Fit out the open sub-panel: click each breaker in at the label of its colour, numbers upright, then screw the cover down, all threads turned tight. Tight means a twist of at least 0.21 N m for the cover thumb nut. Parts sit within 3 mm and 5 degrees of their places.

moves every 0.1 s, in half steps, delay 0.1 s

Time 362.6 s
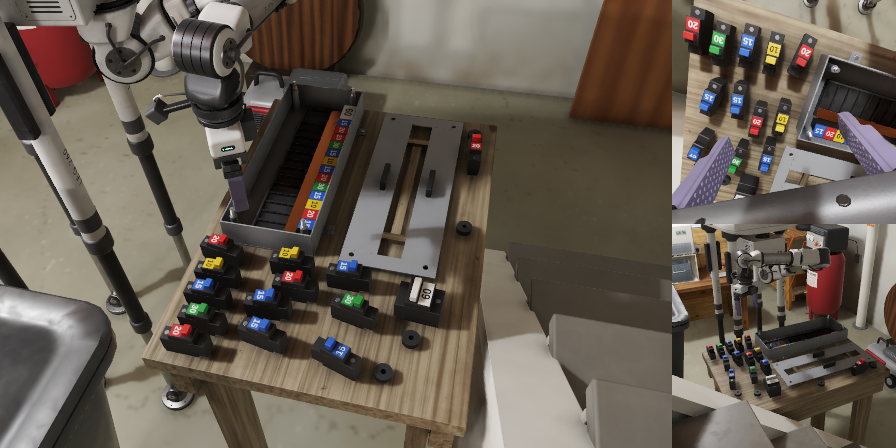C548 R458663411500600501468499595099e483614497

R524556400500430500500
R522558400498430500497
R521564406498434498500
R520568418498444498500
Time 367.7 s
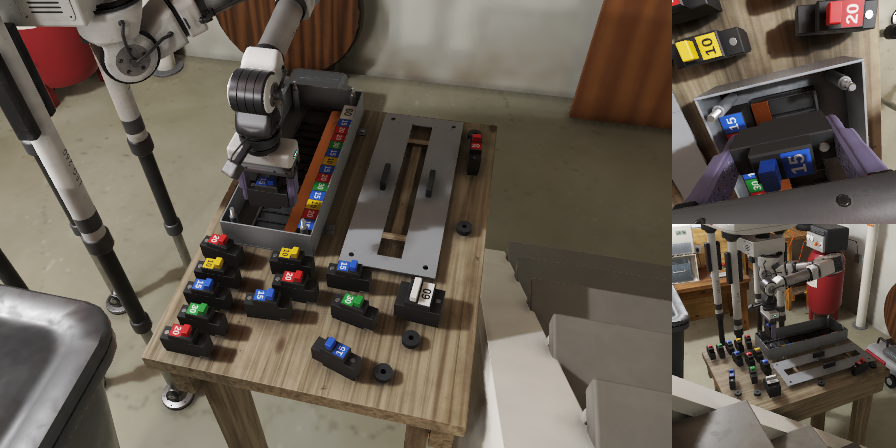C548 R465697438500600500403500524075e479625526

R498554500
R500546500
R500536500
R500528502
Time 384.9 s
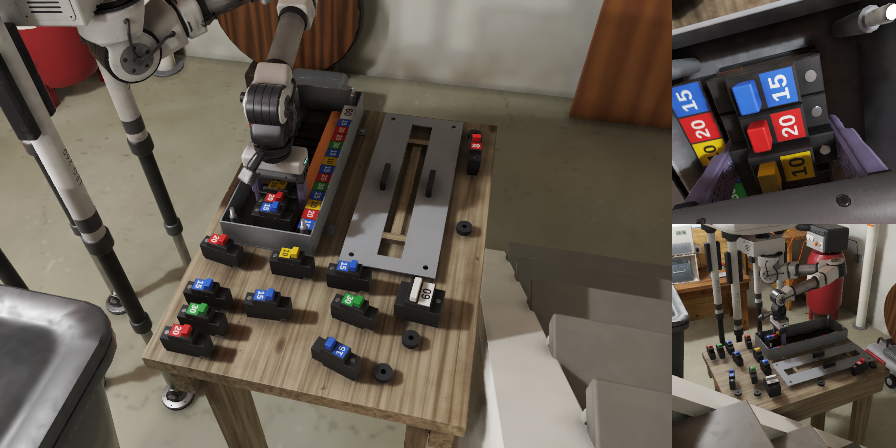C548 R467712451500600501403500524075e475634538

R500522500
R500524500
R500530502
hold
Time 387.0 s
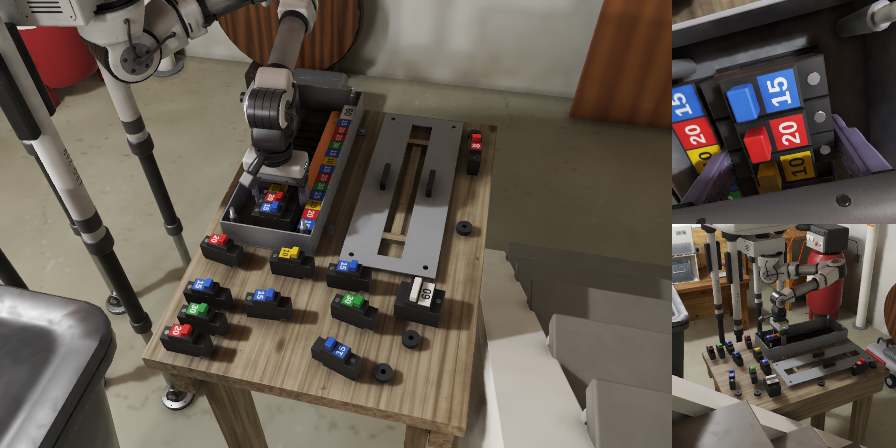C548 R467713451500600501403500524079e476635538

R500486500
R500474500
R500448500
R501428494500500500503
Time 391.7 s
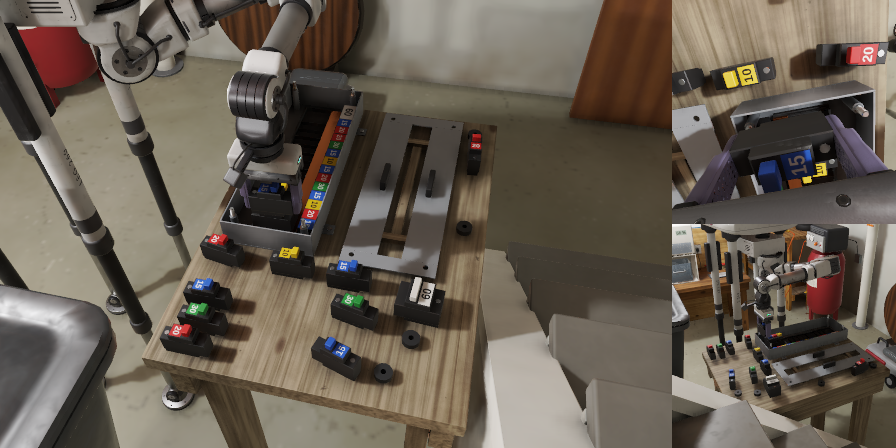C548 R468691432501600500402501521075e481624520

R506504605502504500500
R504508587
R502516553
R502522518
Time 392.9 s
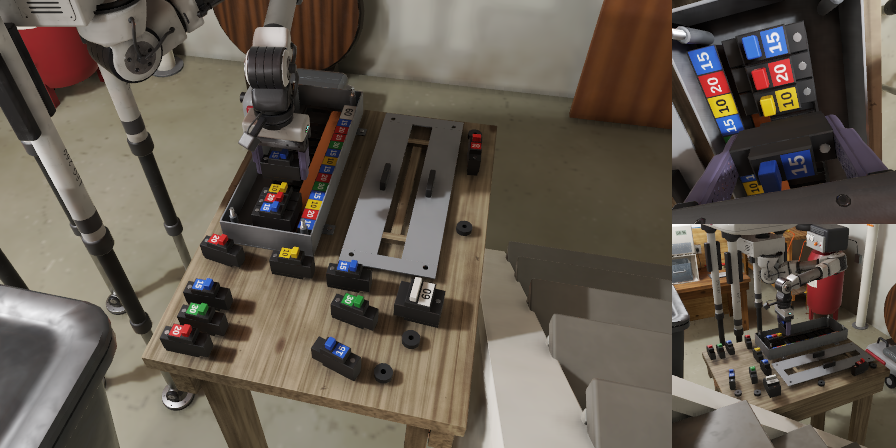C548 R469700457500600501403500524075e469631546

R500554500
R500546498
R500534498
R500528500
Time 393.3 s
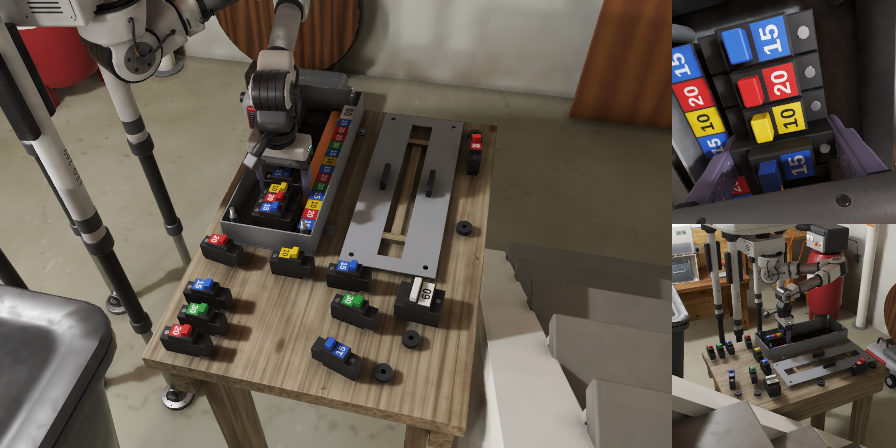C548 R469710457500600501403500524075e470635545

R500524500
R500524500
R500524502502500500500
R502530502
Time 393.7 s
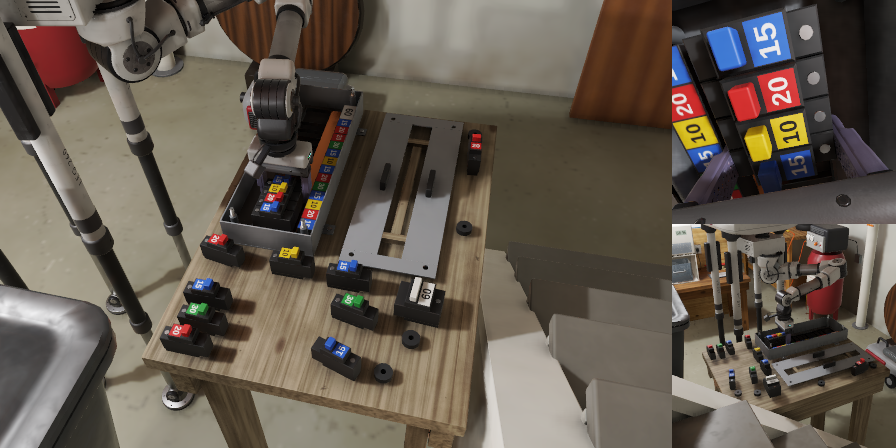C548 R469713457500600501403500524075e471637545

hold
hold
R502526502
R502520502
R502512502
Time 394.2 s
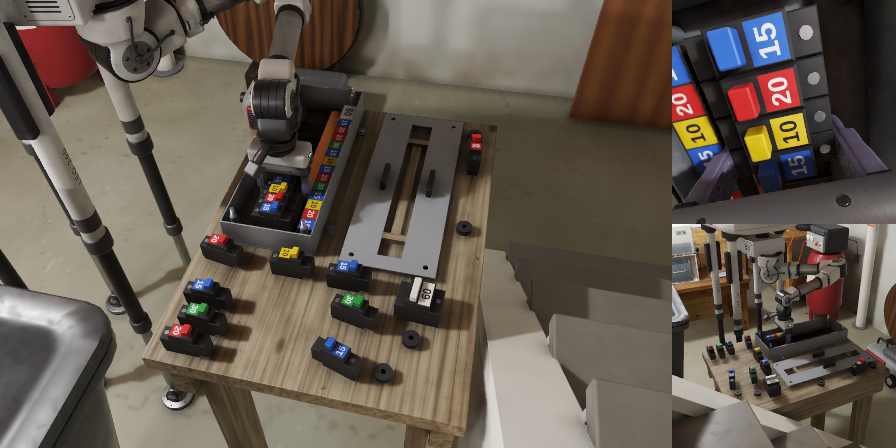C548 R469713457500600501403500524075e471637545

R502504502
R502500502
R502498502
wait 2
R502500502502500498510
R502500502502500498504
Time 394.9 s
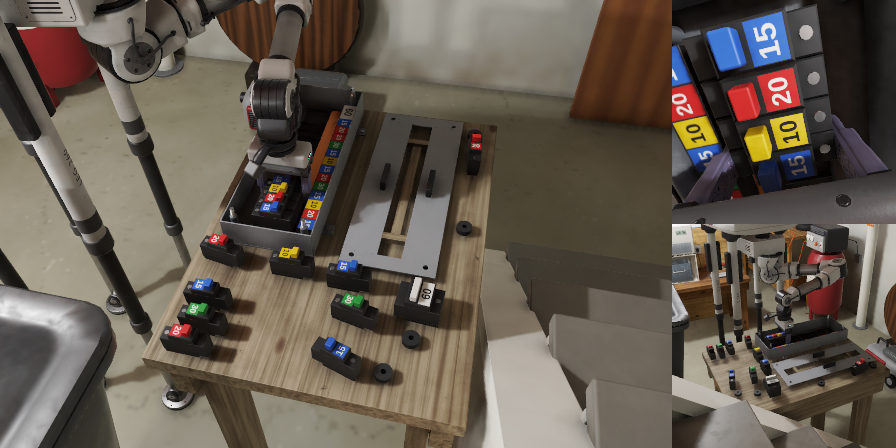C548 R469713457500600501403500524075e471637545

hold
hold
R506500501500500498500
hold
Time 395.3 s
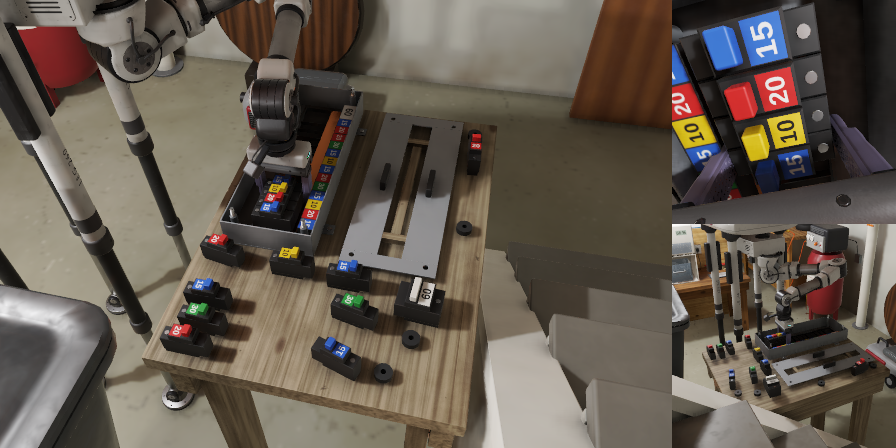C548 R469713457501600501403500524079e471636545

hold
R500496498
R500484498
R500470500e496492504
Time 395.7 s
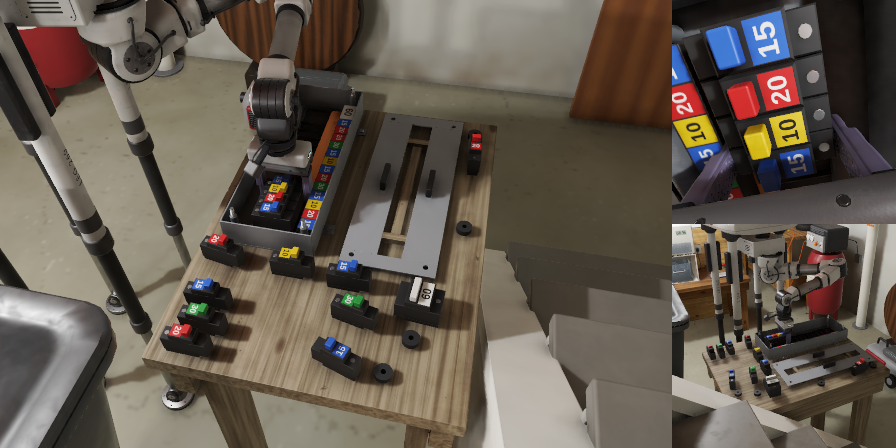C548 R469712457501600501403500524079e471636545

R502444500
R499424492498500500503
R483432458496500502503
R465452419494502503504
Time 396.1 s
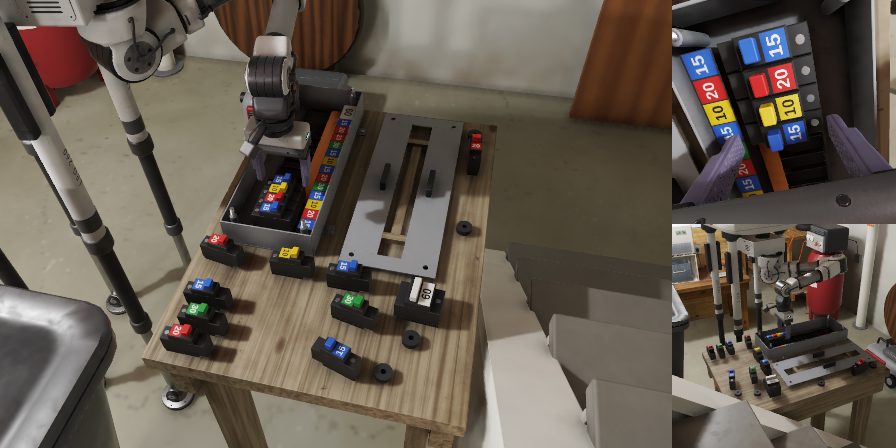C548 R467698453501600500403501524079e471630543

R456476394492502503500
R453494386490500503500
R451500382490500503500
R449500381490502503504
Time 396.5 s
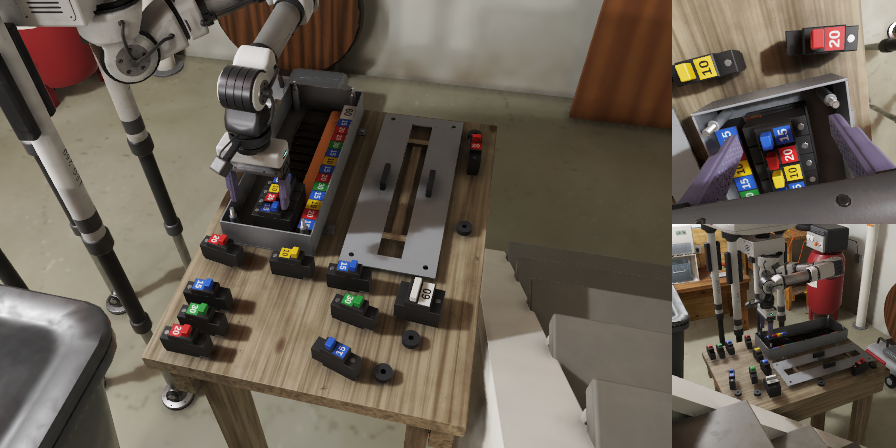C548 R458695429498600493403500525083e483628520

R449500381490502503500
R451500382488502503503
R451500382488502503500
R453500384488502503500
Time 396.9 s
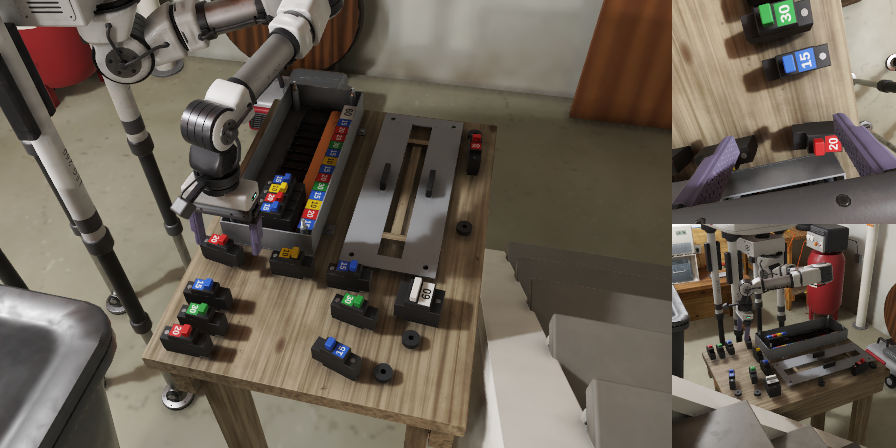C548 R448695407497599487403500526090e487629500

R458500396490500503500
R464502413492500503500
R476508443
R489512471496500502500
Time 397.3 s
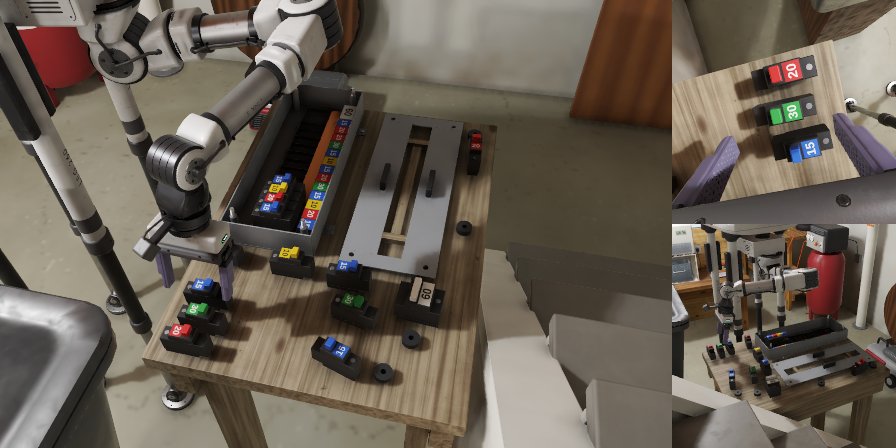C548 R439695386494598481404500527090e487630477

R497508490
hold
hold
R502510500e502512500
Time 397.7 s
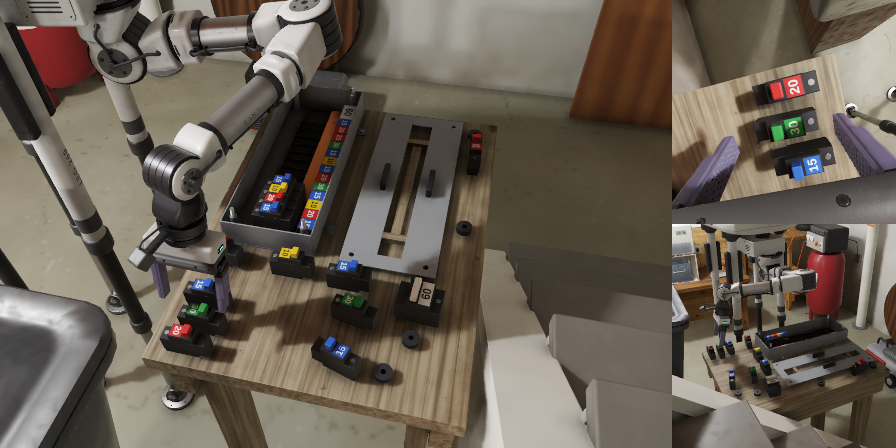C548 R438696384494598479404500527090e486632474

R502522500
R502542502
R500558502
R500566500
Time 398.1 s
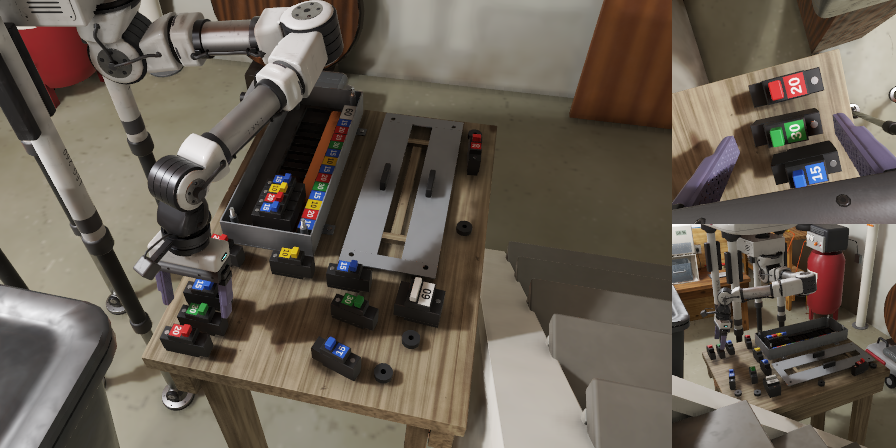C548 R439703384494598479404500527090e487635474

R500562500500502498475
R500546500
R500528500
R500514500
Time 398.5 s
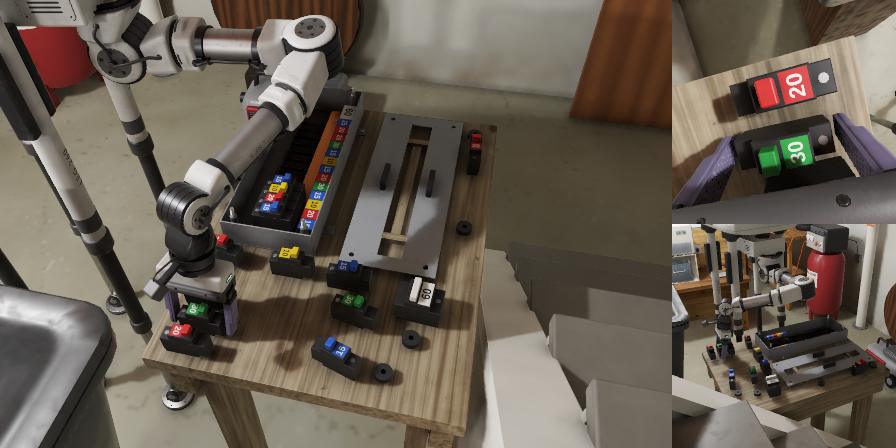C548 R438715384494598479404500528089e487641472

hold
hold
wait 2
R500488500
R500470500
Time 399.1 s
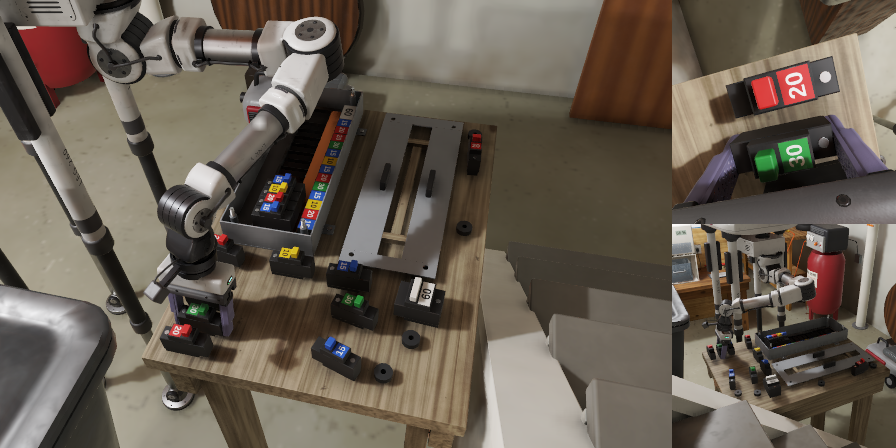C548 R438716384494598479404500528075e487642472

R500440500
R502416502
R506400517
R516402538500498502500
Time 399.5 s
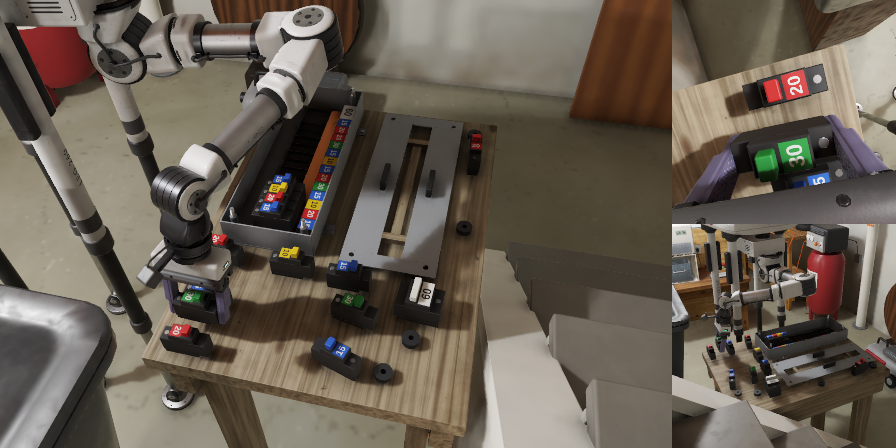C548 R439704384495598479404500528075e487636473

R528438574
R540478603
R549498616
R549502618500498500500e486516643
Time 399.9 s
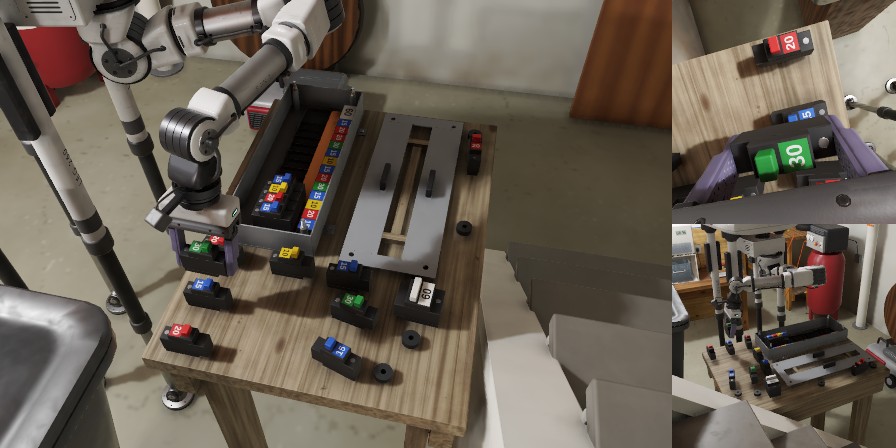C548 R446690402494598479404500527075e487630500

R547502618e473522644
R547502618
R549502620502498500500
R549502620
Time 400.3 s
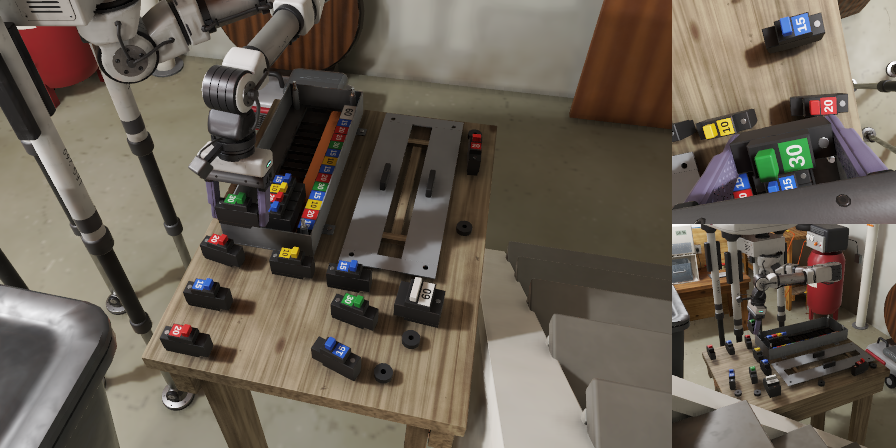C548 R455690424495597478403500526075e482633524

R549502618
R547502616
R542502606500498500500
R536506589
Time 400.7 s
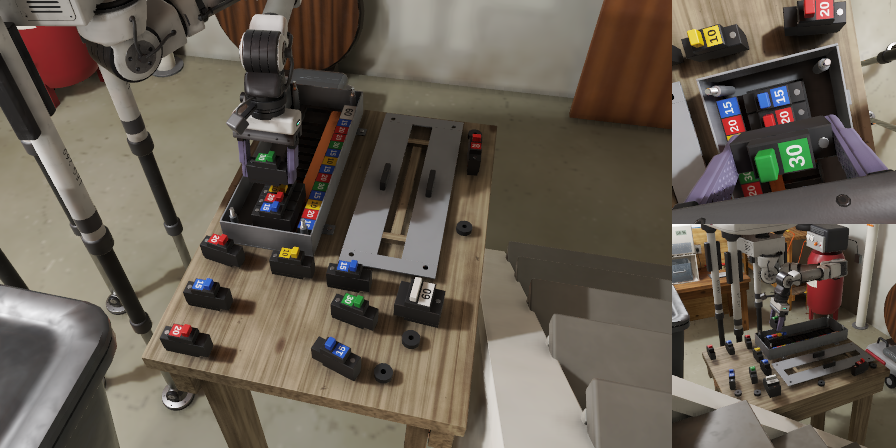C548 R465690450495598479403500525075e465638552

R522516553
R508524521
R502518504
hold
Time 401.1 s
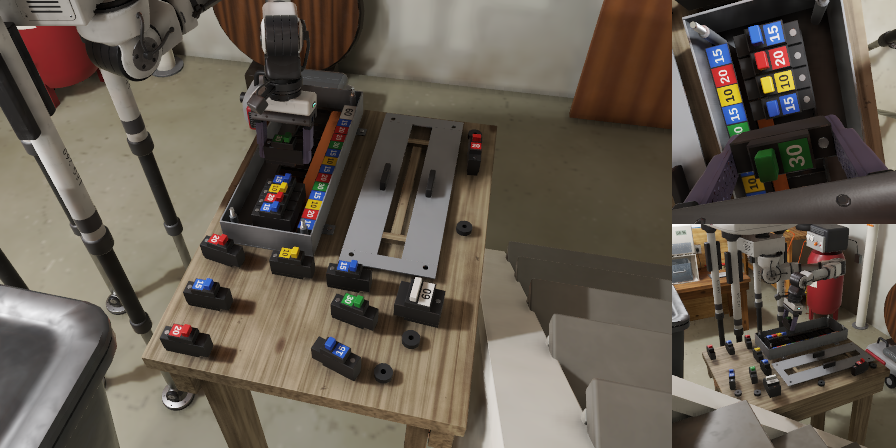C548 R470693462495598479403500524075e454642563

hold
hold
R500512498
R500526500498500500500
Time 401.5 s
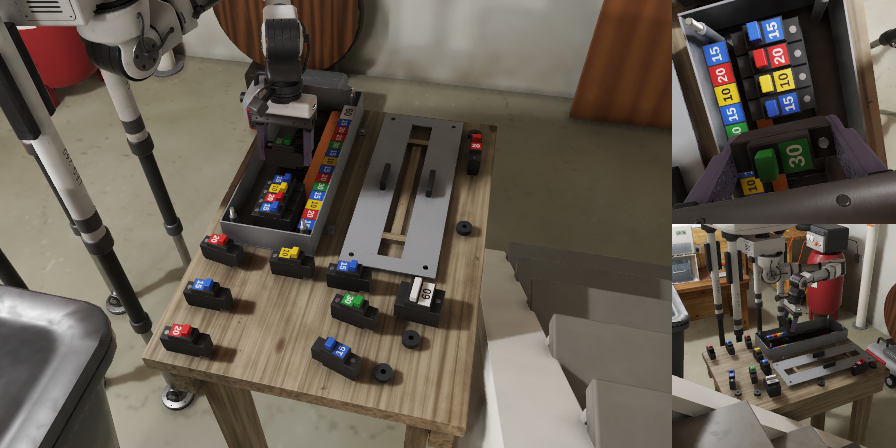C548 R470695462495598479403500524075e454643563

R500544500
R500554500
R500554500
R500546500e498534502
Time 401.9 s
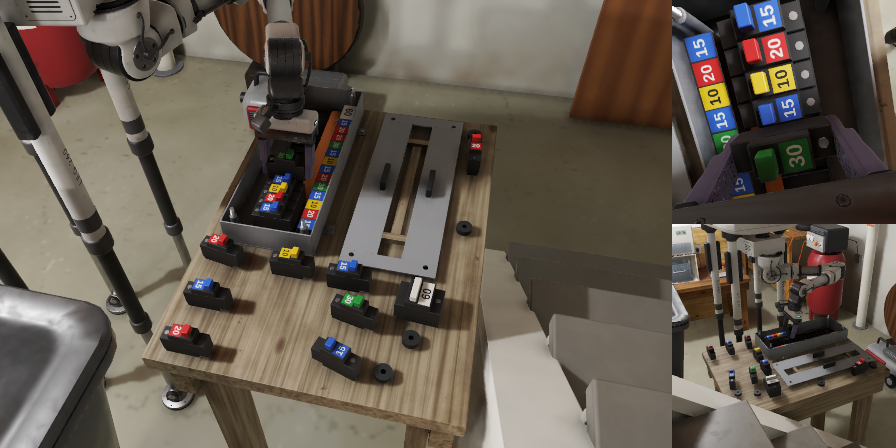C548 R470706462495597478403500524075e454649563

R500536500e498530502
R500528500e500516498
R500524500e500508500
R500524500
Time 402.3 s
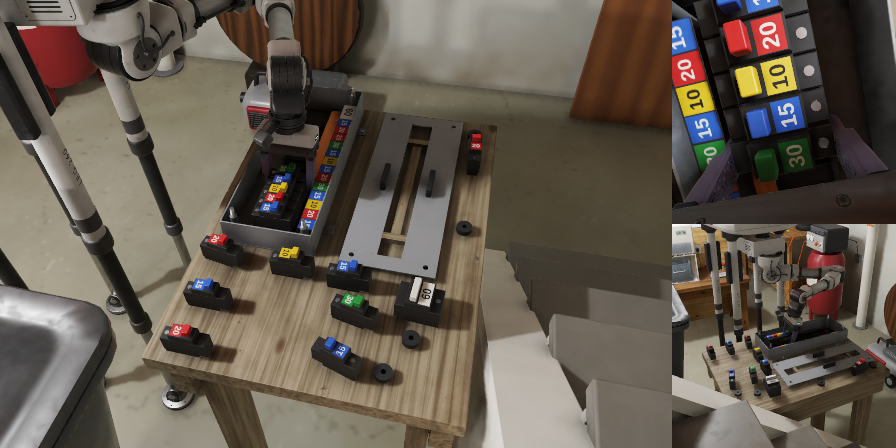C548 R470712462495597478403500524075e454653563

R500524500
R500530500
hold
hold
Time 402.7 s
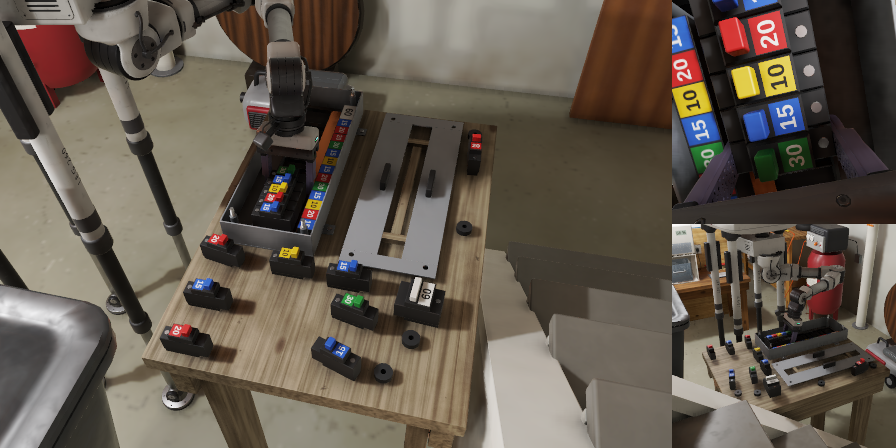C548 R470713462495597478403501524076e454653563

R500526500
R500522500
R500512500
R500504500
R500500500
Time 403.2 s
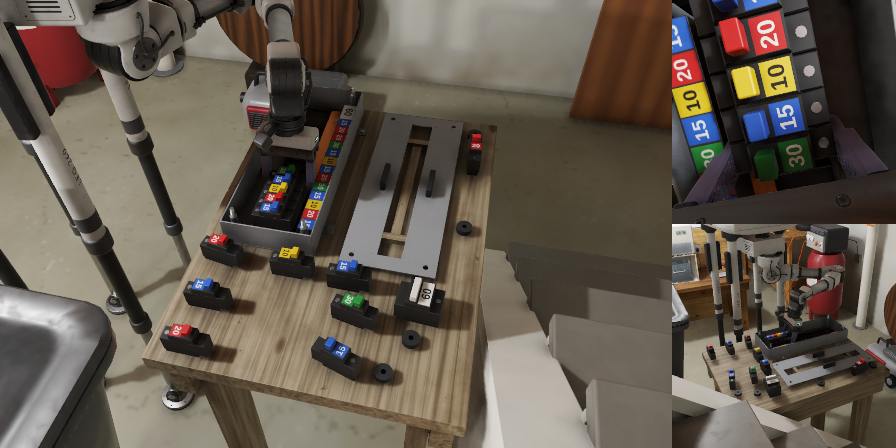C548 R470713462495597478403501524075e454653563

R500498500
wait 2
R500500500500500500510
R500500500500500500504
hold
R500502500
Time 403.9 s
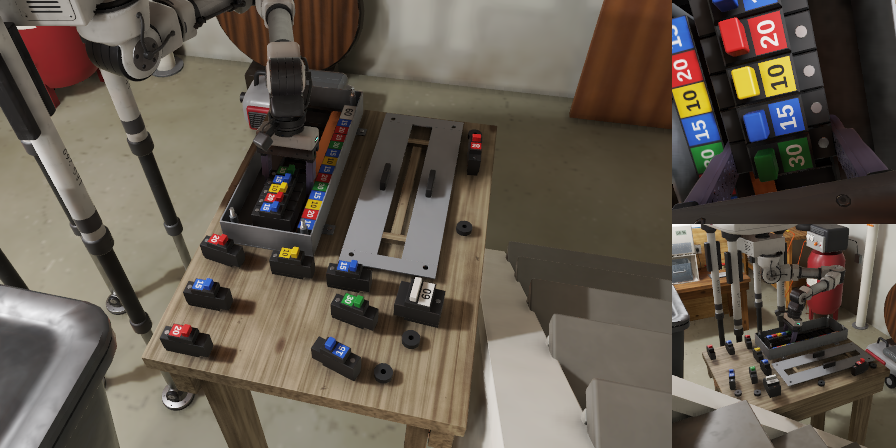C548 R470713462495597478403501524076e454653563

hold
hold
R500498500
R500494500
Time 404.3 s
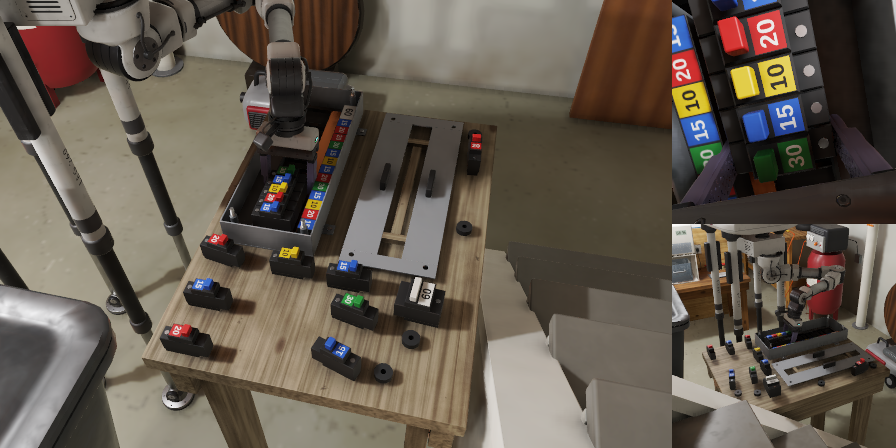C548 R470713462495597478403500524079e454653563

R500484500
R500470500
R500444500
R497422494500500500503
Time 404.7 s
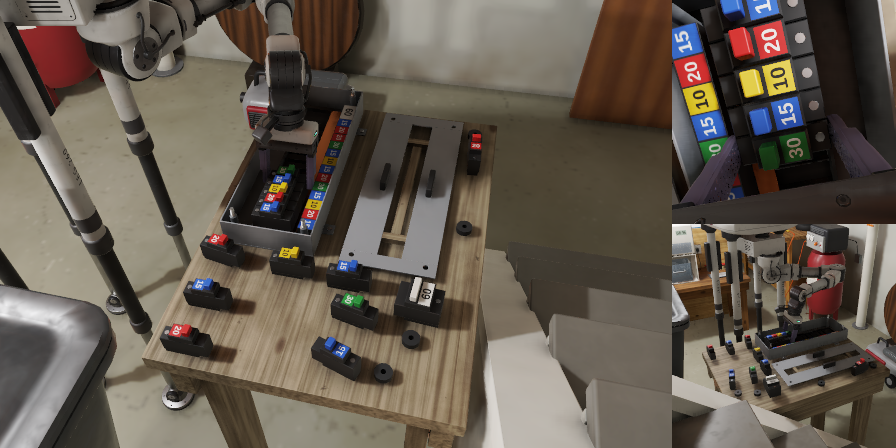C548 R470708462495597478403500524079e454651563

R474432463504504498500
R450458428510508497507
R436482406515510496500
R431494399517512494510
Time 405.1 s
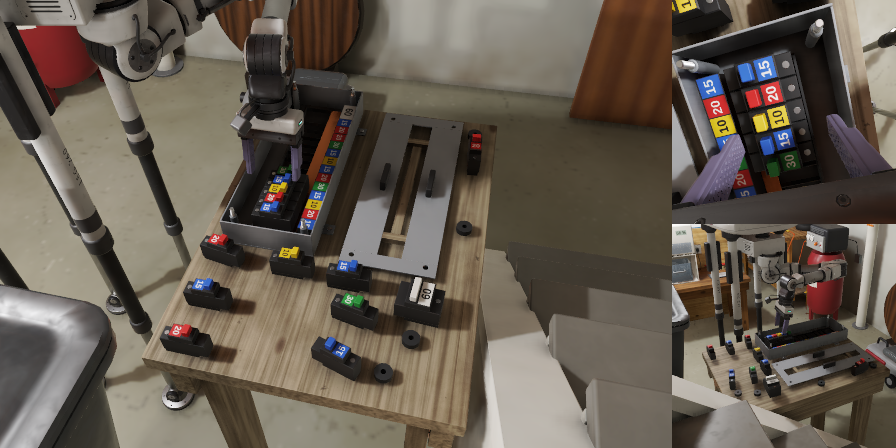C548 R461695449496599485404501529086e469638548

R429500399517512494500
R431502401517512496500
R436502410514510498500
R446502425510508497500
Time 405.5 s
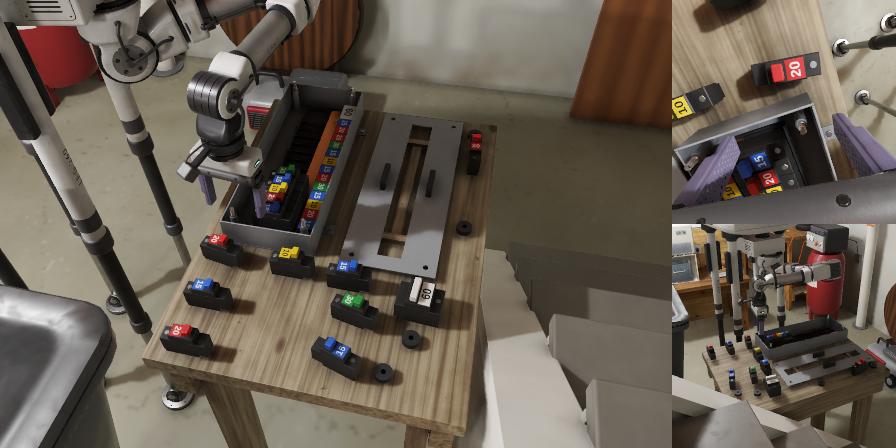C548 R448695430499600497407501536089e483629519

R467512454506506499500
R488520481502504500503
R498516496
hold
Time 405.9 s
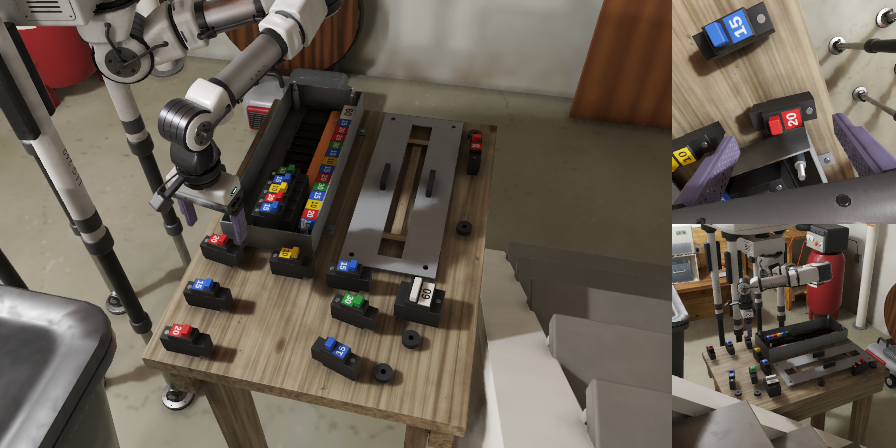C548 R442698422500600501408500540089e487627498

hold
hold
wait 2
R500508500
R500520500
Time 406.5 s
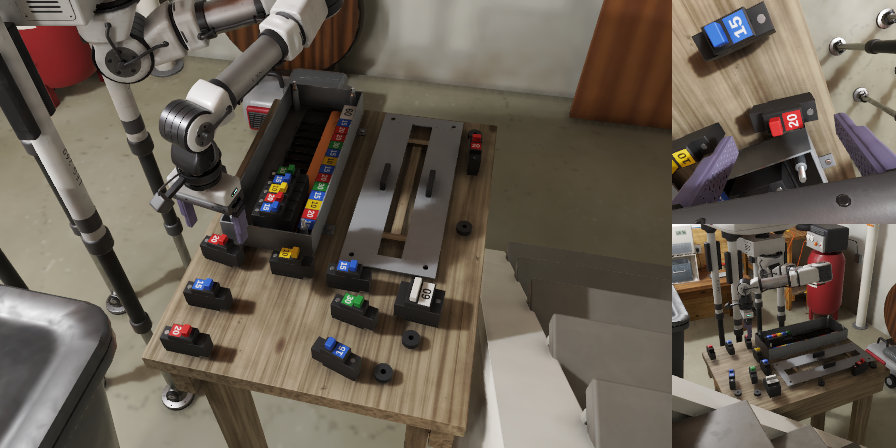C548 R442698422500600501408500540092e487628498

R500540500e505526493
R502554500
R502560500
R500558500500500498473
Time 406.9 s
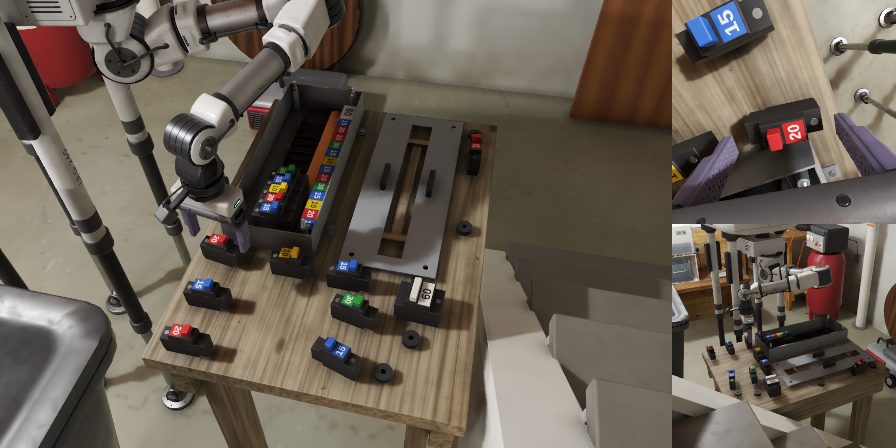C548 R442706422500600501408500540092e488632497

R500544500
R500526500
R500512502
hold
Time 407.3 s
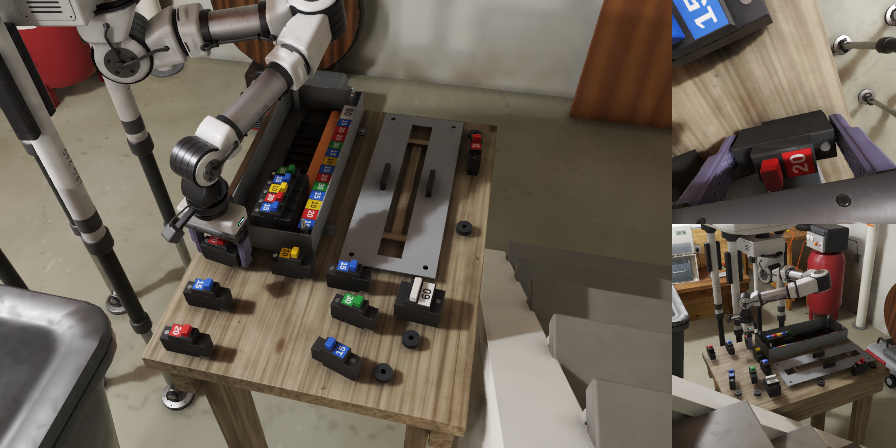C548 R442716422501600501408500540076e489637495

hold
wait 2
R500490500
R500472500
R500442500
